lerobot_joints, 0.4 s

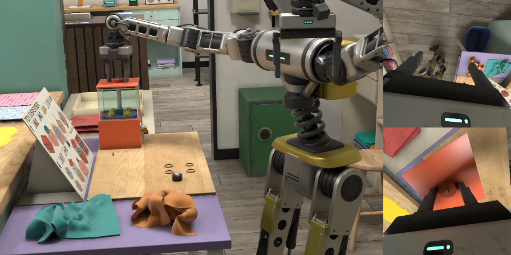R joints 75 81 -55 57 -103 105 104, 352 -659 256, 1 0 -100, -75 66 0, 56. L joints 170 66 -141 92 -62 114 -103, 339 420 444, 0 0 -100, 84 -54 0, 110. Torso joints 473. Base. Camera 1163 1461 697, -45 -85 -27, -88 47 -4
{"right_j1.pos": 75.1, "right_j2.pos": 81.4, "right_j3.pos": -54.9, "right_j4.pos": 56.6, "right_j5.pos": -103.2, "right_j6.pos": 105.3, "right_j7.pos": 104.3, "right_grip.pos": 51, "left_j1.pos": 169.8, "left_j2.pos": 65.6, "left_j3.pos": -141.0, "left_j4.pos": 92.3, "left_j5.pos": -62.2, "left_j6.pos": 114.2, "left_j7.pos": -103.4, "left_grip.pos": 100, "t1.pos": 472.8, "forward.pos": 0.0, "left.pos": 0.0, "turn_left.pos": 0.0}

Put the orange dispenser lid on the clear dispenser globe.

{"right_j1.pos": 78.0, "right_j2.pos": 80.4, "right_j3.pos": -53.9, "right_j4.pos": 55.9, "right_j5.pos": -105.7, "right_j6.pos": 108.4, "right_j7.pos": 103.3, "right_grip.pos": 51, "left_j1.pos": 169.8, "left_j2.pos": 65.6, "left_j3.pos": -141.0, "left_j4.pos": 92.2, "left_j5.pos": -62.2, "left_j6.pos": 114.2, "left_j7.pos": -103.4, "left_grip.pos": 100, "t1.pos": 472.7, "forward.pos": -0.2, "left.pos": 0.0, "turn_left.pos": 0.0}
